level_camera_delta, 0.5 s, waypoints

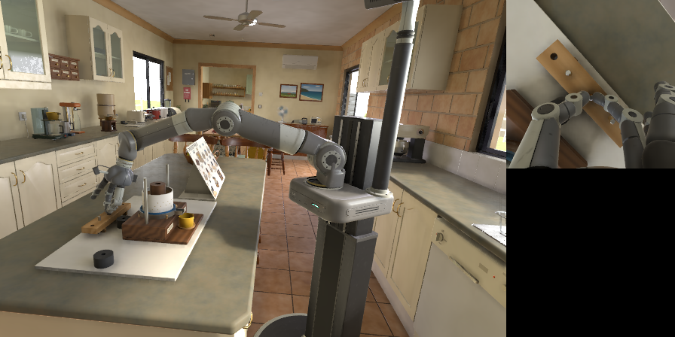R -540 453 1049, -29 94 -19, -66 -5 75, 3, tips 0 -14 175, 30 113 166, 0 13 177, -30 113 166. Base. Camera 1426, 1 24 97, 100 -5 0

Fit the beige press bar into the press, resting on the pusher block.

R500484502501500500497t500521489i500485508m500466481r500485508 B500500500
